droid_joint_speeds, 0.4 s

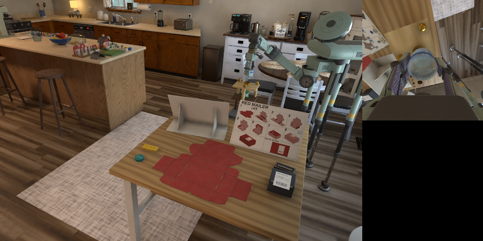R joints 31 119 -73 73 -65 113 -83, 735 107 365, 0 0 -100, -70 -71 0, 56. Torso joints 616. Base. Camera 1267 1928 927, -1 -88 -48, -100 0 2

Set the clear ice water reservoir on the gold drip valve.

[0.00, 0.00, 0.00, 0.00, 0.00, 0.00, 0.00, 0.60, 0.000, -0.053, 0.052, -0.029]
